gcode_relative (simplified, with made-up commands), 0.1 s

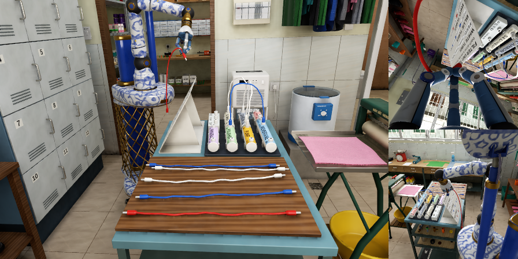R 428 62 1207, 40 -49 -78, 80 60 3, 0, tips 0 -8 147, 5 3 146, -7 7 148. Base. Camera 1649 -848 1345, -73 58 -37, 63 77 -4

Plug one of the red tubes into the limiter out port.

M100 (base) 0.0 3.1 -0.6
